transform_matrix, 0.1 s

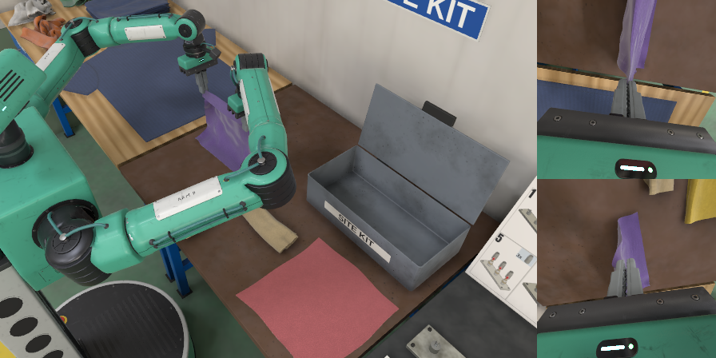R 626 -54 186, -1 14 -99, -100 1 1, 3. L 630 185 189, 0 -10 -99, -100 1 0, 2. Base. Camera 48 -903 1012, 42 56 -71, 78 -62 -2
right matrix: -0.016 -1.000 -0.013 0.626 -0.990 0.014 0.139 -0.054 -0.139 0.015 -0.990 0.186; gripper: 0.003
left matrix: -0.006 -1.000 0.002 0.630 -0.995 0.006 -0.103 0.185 0.103 -0.002 -0.995 0.189; gripper: 0.002
base: 0.000 0.000 0.000

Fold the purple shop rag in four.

right matrix: -0.016 -1.000 -0.009 0.644 -0.990 0.015 0.140 -0.054 -0.140 0.011 -0.990 0.170; gripper: 0.005
left matrix: -0.006 -1.000 0.007 0.647 -0.995 0.005 -0.102 0.186 0.102 -0.008 -0.995 0.174; gripper: 0.000
